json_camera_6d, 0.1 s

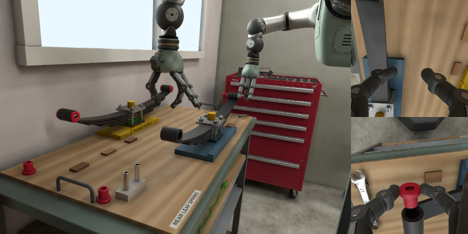R 332 -93 1188, -11 98 14, -41 9 -91, 26, tips 0 -22 145, 23 85 143, 0 21 146, -23 83 143. L -28 -44 743, -5 97 25, -91 -15 39, 33, tips 0 26 145, 23 -103 129, 0 -25 146, -23 -95 135. Base. Camera 343, 5 -96 -26
{"right": {"position": [0.332, -0.093, 1.188], "rotation": [0.907, 0.154, -0.392, -0.408, 0.086, -0.909], "gripper": 0.026, "thumb": [0.000, -0.022, 0.145], "index": [0.023, 0.085, 0.143], "middle": [0.000, 0.021, 0.146], "ring": [-0.023, 0.083, 0.143]}, "left": {"position": [-0.028, -0.044, 0.743], "rotation": [-0.416, 0.204, -0.886, -0.908, -0.151, 0.392], "gripper": 0.033, "thumb": [0.000, 0.026, 0.145], "index": [0.023, -0.103, 0.129], "middle": [0.000, -0.025, 0.146], "ring": [-0.023, -0.095, 0.135]}, "base": [0.000, 0.000, 0.000]}

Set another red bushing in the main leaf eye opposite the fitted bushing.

{"right": {"position": [0.330, -0.093, 1.188], "rotation": [0.907, 0.161, -0.390, -0.407, 0.086, -0.910], "gripper": 0.011, "thumb": [0.000, -0.011, 0.142], "index": [0.023, 0.090, 0.139], "middle": [0.000, 0.005, 0.141], "ring": [-0.023, 0.083, 0.143]}, "left": {"position": [-0.028, -0.044, 0.743], "rotation": [-0.416, 0.204, -0.886, -0.908, -0.152, 0.392], "gripper": 0.034, "thumb": [0.000, 0.027, 0.145], "index": [0.023, -0.103, 0.128], "middle": [0.000, -0.025, 0.146], "ring": [-0.023, -0.099, 0.132]}, "base": [0.000, 0.000, 0.000]}
